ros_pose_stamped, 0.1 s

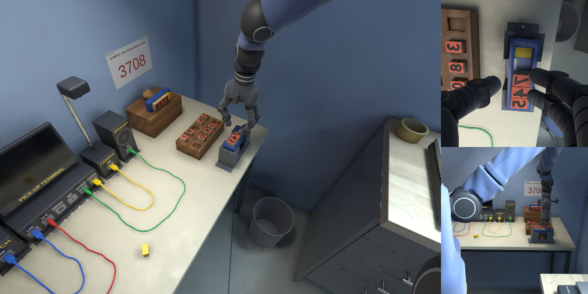R 463 -718 147, 2 0 -100, -99 14 -2, 34, tips 0 -29 177, 15 27 178, -15 27 178. Base. Camera 344 -139 665, 19 -65 -74, -94 -34 6
pose: {position: {x: 0.4631, y: -0.7178, z: 0.1465}, orientation: {x: -0.655, y: 0.755, z: -0.009, w: 0.009}}
gripper: {position: 0.0336}
thumb: {thumb_x: 0.0000, thumb_y: -0.0287, thumb_z: 0.1768}
index: {index_x: 0.0152, index_y: 0.0275, index_z: 0.1781}
middle: {middle_x: -0.0152, middle_y: 0.0273, middle_z: 0.1784}
base: {forward: 0.0000, left: 0.0000, turn_left: 0.000}

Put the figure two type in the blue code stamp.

pose: {position: {x: 0.5007, y: -0.7388, z: 0.1464}, orientation: {x: -0.655, y: 0.756, z: -0.005, w: 0.006}}
gripper: {position: 0.0342}
thumb: {thumb_x: 0.0000, thumb_y: -0.0290, thumb_z: 0.1767}
index: {index_x: 0.0152, index_y: 0.0273, index_z: 0.1781}
middle: {middle_x: -0.0152, middle_y: 0.0272, middle_z: 0.1784}
base: {forward: -0.0001, left: 0.0001, turn_left: 0.000}
